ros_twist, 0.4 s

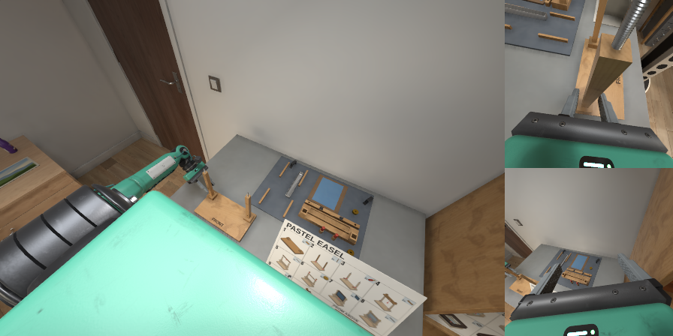R 439 -359 608, 82 38 -43, 43 -90 2, 110. L 435 494 111, -1 -71 -71, -100 0 0, 38. Base. Head 32 50. Camera 118 42 864, 54 34 -77, 53 -85 0

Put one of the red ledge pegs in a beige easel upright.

right_twist: {linear: {x: 0.000, y: 0.000, z: 0.000}, angular: {x: 0.00, y: 0.00, z: 0.00}}
right_gripper: {position: 0.110}
left_twist: {linear: {x: 0.001, y: 0.035, z: 0.033}, angular: {x: 0.00, y: 0.00, z: 0.00}}
left_gripper: {position: 0.038}
cmd_vel: {linear: {x: 0.000, y: 0.000}, angular: {z: 0.000}}
head: {pan: 0.00, tilt: 0.00}
